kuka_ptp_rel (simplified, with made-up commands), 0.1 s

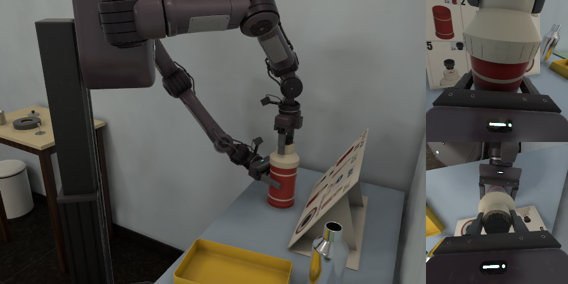R joints 96 -1 -133 64 -52 23 -155, 556 -30 211, 0 0 -100, 70 72 0, 58. L joints 31 12 -80 39 19 35 -133, 564 -40 92, 57 -81 -15, -82 -58 0, 90. Torso joints 927. Base. Camera 103 -1059 682, 18 91 -38, 98 -19 1

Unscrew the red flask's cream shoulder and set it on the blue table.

R: GRIP(74.0)
L: PTP_REL {A1 -0.01, A2 0.04, A3 0.00, A4 0.06, A5 0.01, A6 -0.01, A7 -0.01}
L: GRIP(79.0)
